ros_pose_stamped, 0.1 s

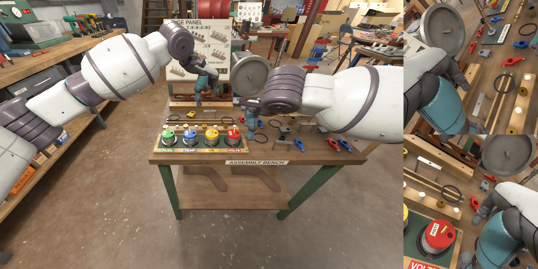R 692 -179 71, 0 1 -100, 99 -15 0, 36, tips 23 21 140, 22 100 150, 8 54 93. L 824 -21 135, 0 0 -100, -73 68 0, 45, tips 22 -13 153, 21 -103 155, 9 -54 93. Base. Head 0 43. Camera 262 0 448, 73 0 -68, 0 -100 0
right_pose: {position: {x: 0.6915, y: -0.1788, z: 0.0706}, orientation: {x: -0.757, y: -0.653, z: -0.003, w: 0.002}}
right_gripper: {position: 0.0360}
right_thumb: {thumb_x: 0.0233, thumb_y: 0.0209, thumb_z: 0.1401}
right_index: {index_x: 0.0220, index_y: 0.1002, index_z: 0.1500}
right_middle: {middle_x: 0.0083, middle_y: 0.0545, middle_z: 0.0928}
left_pose: {position: {x: 0.8236, y: -0.0206, z: 0.1350}, orientation: {x: -0.397, y: 0.918, z: 0.002, w: 0.001}}
left_gripper: {position: 0.0455}
left_thumb: {thumb_x: 0.0216, thumb_y: -0.0127, thumb_z: 0.1533}
left_index: {index_x: 0.0213, index_y: -0.1031, index_z: 0.1546}
left_middle: {middle_x: 0.0087, middle_y: -0.0541, middle_z: 0.0931}
base: {forward: 0.0000, left: 0.0000, turn_left: 0.000}
head: {pan: 0.001, tilt: 0.750}

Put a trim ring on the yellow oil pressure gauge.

right_pose: {position: {x: 0.6914, y: -0.1918, z: 0.0706}, orientation: {x: -0.755, y: -0.656, z: -0.001, w: 0.003}}
right_gripper: {position: 0.0271}
right_thumb: {thumb_x: 0.0243, thumb_y: 0.0269, thumb_z: 0.1331}
right_index: {index_x: 0.0250, index_y: 0.0913, index_z: 0.1350}
right_middle: {middle_x: 0.0083, middle_y: 0.0547, middle_z: 0.0928}
left_pose: {position: {x: 0.8278, y: -0.0726, z: 0.1330}, orientation: {x: -0.400, y: 0.917, z: 0.000, w: 0.003}}
left_gripper: {position: 0.0458}
left_thumb: {thumb_x: 0.0215, thumb_y: -0.0130, thumb_z: 0.1535}
left_index: {index_x: 0.0213, index_y: -0.1034, index_z: 0.1546}
left_middle: {middle_x: 0.0087, middle_y: -0.0546, middle_z: 0.0930}
base: {forward: 0.0001, left: -0.0002, turn_left: 0.000}
